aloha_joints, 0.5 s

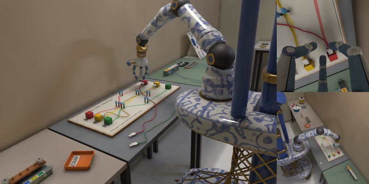R joints 31 48 18 83 -18 43 46, 609 -186 84, 15 -3 -99, 60 -79 11, 32, tips 0 -24 146, 21 12 147, -21 12 147. Torso joints 449. Base. Camera -210 951 547, 55 -75 -37, -82 -57 -6
[0.535, 0.842, 0.310, 1.449, -0.312, 0.746, 0.796, 0.22, 0.000, -0.024, 0.146, 0.021, 0.012, 0.147, -0.021, 0.012, 0.147, 0.449, 0.000, 0.000, 0.000]

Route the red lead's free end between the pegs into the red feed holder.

[0.239, 0.552, 0.092, 2.032, -0.594, 0.082, 0.823, 0.22, 0.000, -0.023, 0.146, 0.020, 0.012, 0.147, -0.020, 0.012, 0.147, 0.449, 0.000, 0.000, 0.000]
